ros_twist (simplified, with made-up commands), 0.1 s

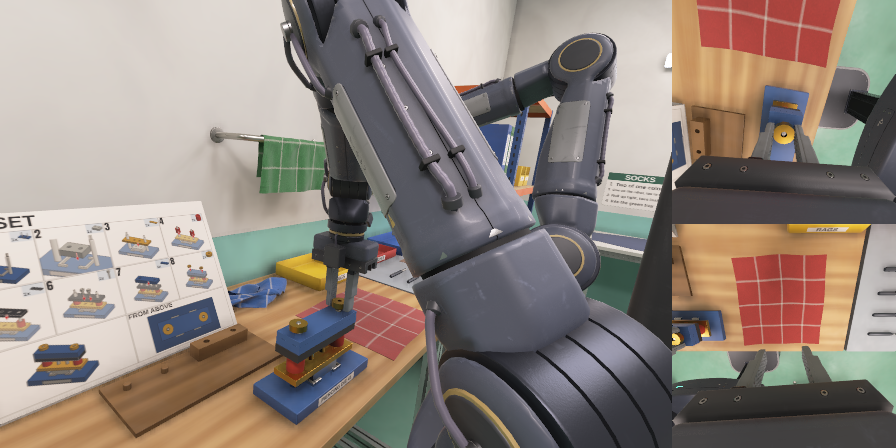R 368 -332 241, 0 1 -100, 0 -100 -1, 50. L 378 -82 137, 0 0 -100, -100 0 0, 27. Base. Camera 87 443 406, 50 -84 -20, -84 -53 9

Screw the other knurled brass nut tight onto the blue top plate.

right_twist: {linear: {x: 0.000, y: 0.000, z: 0.000}, angular: {x: 0.00, y: 0.00, z: 0.00}}
right_gripper: {position: 0.050}
left_twist: {linear: {x: 0.000, y: 0.000, z: 0.000}, angular: {x: 0.00, y: 0.00, z: -1.71}}
left_gripper: {position: 0.000}
cmd_vel: {linear: {x: 0.000, y: 0.000}, angular: {z: 0.00}}
